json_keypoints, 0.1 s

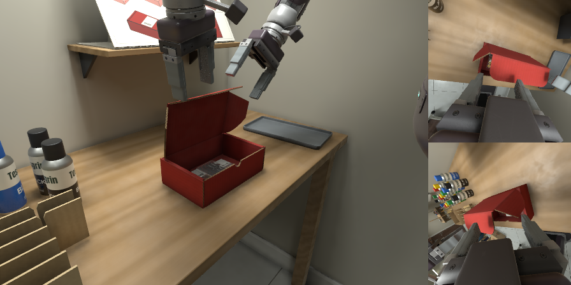R 510 -94 211, 12 62 -77, -20 -75 -63, 93. L 491 97 239, 12 -23 -97, 8 -97 24, 71. Base. Camera 130 446 347, 60 -68 -41, -75 -67 2
{"right": {"points": [495.4, -169.2, 303.8, 520.8, -52.1, 246.9, 498.3, -136.5, 175.3]}, "left": {"points": [477.7, 123.9, 355.2, 495.1, 53.0, 249.7, 487.8, 140.8, 228.4]}, "base": [0.0, 0.0, 0.000]}

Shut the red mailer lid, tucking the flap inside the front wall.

{"right": {"points": [494.7, -169.2, 302.7, 520.7, -51.7, 246.9, 498.7, -135.4, 174.5]}, "left": {"points": [492.0, 188.2, 327.1, 511.0, 82.6, 251.1, 496.6, 174.0, 196.4]}}
